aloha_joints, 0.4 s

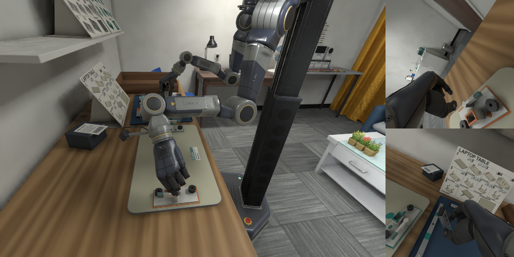R joints 22 12 -36 97 18 -70 8, 484 -68 943, -7 25 -97, 97 23 -2, 6, tips 15 33 124, 16 63 126, 7 45 63, -10 42 56, -22 41 51. L joints 50 24 -25 72 -35 -101 64, 327 531 896, -37 -3 -93, 21 -98 -5, 7, tips 15 -31 124, 15 -63 126, 7 -44 74, -10 -40 66, -21 -39 60. Torso joints 710. Base. Camera 269 874 1298, 5 -86 -51, -99 -9 5
[0.870, 0.420, -0.445, 1.257, -0.603, -1.756, 1.119, 0.08, 0.015, -0.031, 0.124, 0.015, -0.063, 0.126, 0.007, -0.044, 0.074, -0.010, -0.040, 0.066, -0.021, -0.039, 0.060, 0.385, 0.215, -0.635, 1.701, 0.322, -1.222, 0.132, 0.06, 0.015, 0.033, 0.124, 0.016, 0.063, 0.126, 0.007, 0.045, 0.063, -0.010, 0.042, 0.056, -0.022, 0.041, 0.051, 0.710, 0.000, 0.000, 0.000]

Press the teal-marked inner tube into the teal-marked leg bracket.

[0.870, 0.420, -0.445, 1.257, -0.603, -1.756, 1.119, 0.08, 0.016, -0.031, 0.124, 0.015, -0.063, 0.126, 0.007, -0.043, 0.073, -0.010, -0.040, 0.065, -0.021, -0.040, 0.060, 0.262, 0.152, -0.641, 1.643, 0.574, -1.017, 0.277, 0.00, 0.017, 0.050, 0.119, 0.018, 0.046, 0.120, 0.007, 0.044, 0.063, -0.010, 0.043, 0.056, -0.021, 0.042, 0.051, 0.710, 0.000, 0.000, 0.000]
